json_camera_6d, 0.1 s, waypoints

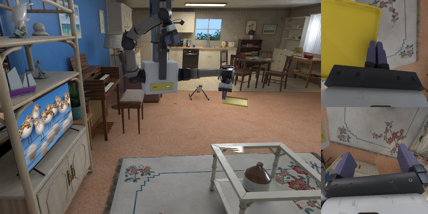R 78 -431 1406, 29 89 36, 47 19 -86, 94. L 463 -69 1556, -18 98 -11, -93 -14 33, 2. Base. Camera 1539, 1 -94 -35
{"right": {"position": [0.078, -0.431, 1.406], "rotation": [0.832, -0.419, 0.364, 0.472, 0.190, -0.861], "gripper": 0.094}, "left": {"position": [0.463, -0.069, 1.556], "rotation": [-0.308, -0.164, -0.937, -0.934, -0.136, 0.330], "gripper": 0.002}, "base": [0.000, 0.000, 0.000]}

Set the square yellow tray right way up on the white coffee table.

{"right": {"position": [0.079, -0.431, 1.406], "rotation": [0.832, -0.418, 0.364, 0.472, 0.190, -0.861], "gripper": 0.094}, "left": {"position": [0.472, -0.026, 1.583], "rotation": [-0.254, -0.149, -0.956, -0.956, -0.110, 0.272], "gripper": 0.000}, "base": [0.000, 0.000, 0.000]}
